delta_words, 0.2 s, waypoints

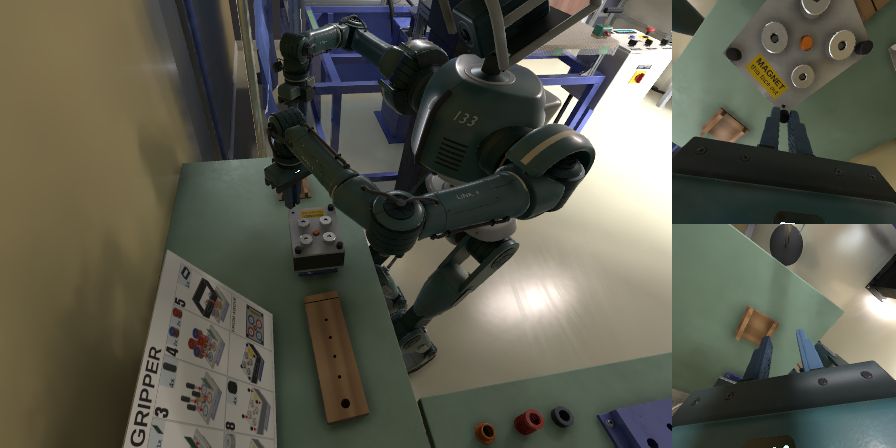R -87 546 921, 1 100 -1, 56 0 83, 34. L -81 580 611, 0 100 1, -68 0 -73, 12. Base. Camera 728, 3 73 68, 100 -4 0

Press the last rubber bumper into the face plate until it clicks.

L left 1 down 5 away 1 tipaway 0 close 12
